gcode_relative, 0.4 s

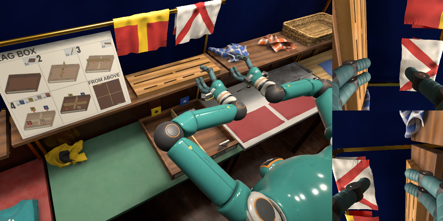R 581 -151 1247, 100 0 5, 5 0 -100, 50, tips 0 -34 145, 12 33 147, -12 33 147. L 582 49 1250, 100 -1 7, -7 0 100, 50, tips 0 34 145, 12 -33 147, -12 -33 147. Base. Camera -2 556 1795, 61 -35 -71, -48 -88 2

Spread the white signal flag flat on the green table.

T1 G91 G1 X48.6 Y-0.6 Z27.1 A-0.1 B-12.8 C-0.2 S50.2
T2 G91 G1 X47.4 Y0.5 Z27.3 A0.1 B-12.9 C0.1 S49.9
